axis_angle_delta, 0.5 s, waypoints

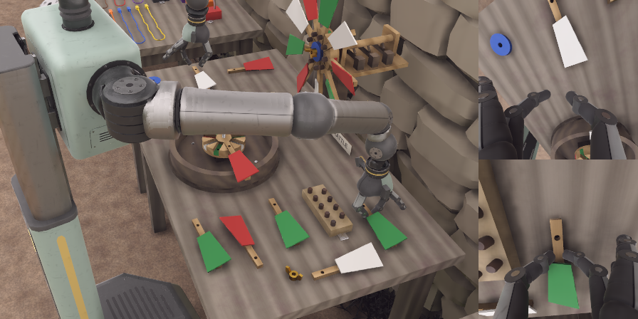R 647 -391 19, 4 -2 -100, 99 -14 4, 9, tips 0 -13 144, 23 92 137, 0 13 146, -23 92 137. L 522 401 141, -6 5 -100, 78 -63 -8, 24, tips 0 22 145, 23 -101 131, 0 -20 146, -23 -102 129. Base. Camera -196 -1090 1049, 40 66 -63, 86 -51 1

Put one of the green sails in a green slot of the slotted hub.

right position: 0.0 0.0 4.2; rotation: 0.04 -0.94 -0.34 0.2; gripper: 0.0; thumb: 0.0 2.9 -1.7; index: 0.0 -1.1 0.6; middle: 0.0 -4.2 -3.0; ring: 0.0 -1.1 0.6
left position: 0.0 0.0 0.0; gripper: 2.4; thumb: 0.0 0.0 0.0; index: 0.0 -0.2 -0.2; middle: 0.0 0.0 0.0; ring: 0.0 0.0 0.0
base: 0.0 0.0 0.0
